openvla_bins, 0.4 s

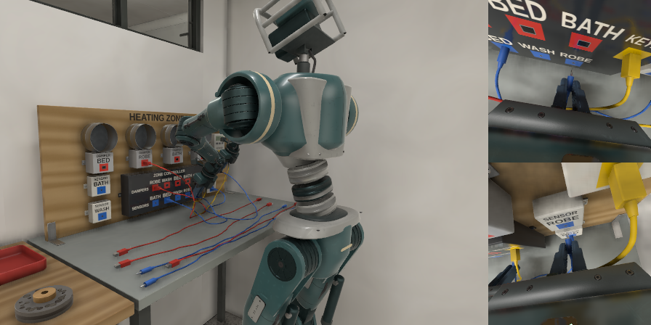R -126 38 1536, -49 77 41, 55 -9 83, 11. L -220 146 1376, -49 76 43, 57 -9 82, 11. Base. Camera 1188, 2 -99 -13

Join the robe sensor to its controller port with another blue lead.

122 127 132 125 130 123 0 122 126 132 124 129 122 0 128 128 128
